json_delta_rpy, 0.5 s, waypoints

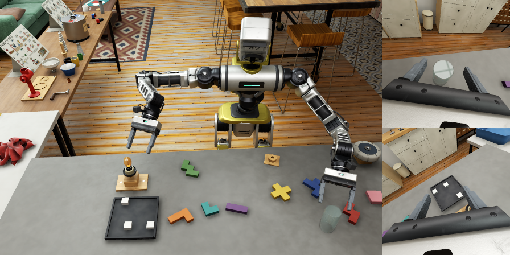R 506 -471 258, 79 -25 -56, -31 -95 -2, 79. L 651 275 138, 81 -25 -54, -29 -96 0, 88. Base. Camera 1375 -178 1088, -77 -7 -64, -7 100 -3

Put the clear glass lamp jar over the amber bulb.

{"right": {"position": {"x": 0.0, "y": 0.1, "z": 0.4}, "rotation": {"roll": -0.8, "pitch": -0.1, "yaw": 0.7}}, "left": {"position": {"x": 13.0, "y": -1.5, "z": -15.2}, "grip": 0.75}, "base": {"forward": 0.1, "left": 0.0, "turn_left": 0.0}}
